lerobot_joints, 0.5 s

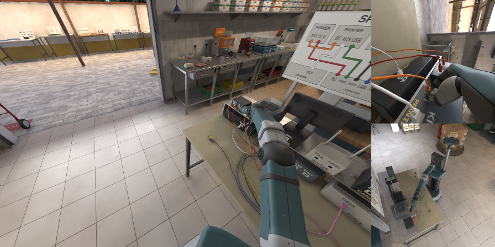R joints -16 64 40 21 -62, 882 207 192, 61 -38 -69, 49 87 -5, 0, tips 18 36 124, 17 57 125, 6 39 69. Torso joints 657. Base. Head 32 42. Camera 9 220 765, 63 40 -67, 54 -84 0
{"j1.pos": -15.6, "j2.pos": 64.3, "j3.pos": 40.0, "j4.pos": 21.3, "j5.pos": -62.3, "grip.pos": 0, "thumb_x.pos": 18.5, "thumb_y.pos": 36.4, "thumb_z.pos": 123.8, "index_x.pos": 16.8, "index_y.pos": 56.9, "index_z.pos": 125.3, "middle_x.pos": 5.9, "middle_y.pos": 39.0, "middle_z.pos": 69.5, "t1.pos": 656.9, "forward.pos": 0.0, "left.pos": 0.0, "turn_left.pos": 0.0, "pan.pos": 32.3, "tilt.pos": 42.0}

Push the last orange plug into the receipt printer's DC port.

{"j1.pos": -14.7, "j2.pos": 67.0, "j3.pos": 35.2, "j4.pos": 23.2, "j5.pos": -62.8, "grip.pos": 0, "thumb_x.pos": 19.3, "thumb_y.pos": 59.4, "thumb_z.pos": 114.0, "index_x.pos": 19.9, "index_y.pos": 34.4, "index_z.pos": 115.2, "middle_x.pos": 5.9, "middle_y.pos": 39.0, "middle_z.pos": 69.6, "t1.pos": 656.9, "forward.pos": 0.0, "left.pos": 0.0, "turn_left.pos": 0.0, "pan.pos": 32.3, "tilt.pos": 42.0}
